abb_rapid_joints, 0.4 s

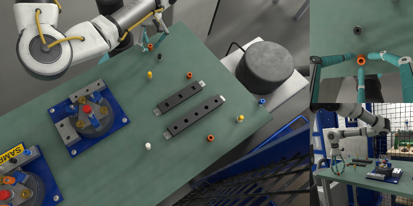R joints 54 49 -86 127 -123 86 50, 280 -118 25, 0 0 -100, -88 -48 0, 33, tips 0 -23 200, 20 12 199, -20 11 199. Torso joints 484. Base. Camera 593 -598 742, -21 35 -91, 86 51 -1
MoveAbsJ [53.6,48.5,-85.5,126.6,-123.0,86.0,49.7], vmax, fine, tool0;
g_MoveTo 33.1;
Set_thumb [0.0,-23.0,199.7];
Set_index [20.0,11.7,199.4];
Set_middle [-19.6,11.4,199.1];
Set_torso [483.6];
Set_base [0.0,0.0,0.0];

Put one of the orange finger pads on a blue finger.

MoveAbsJ [53.2,48.6,-85.7,126.3,-123.6,85.5,49.5], vmax, fine, tool0;
g_MoveTo 27.3;
Set_thumb [0.0,-18.5,199.8];
Set_index [17.0,9.7,199.4];
Set_middle [-15.6,8.9,199.1];
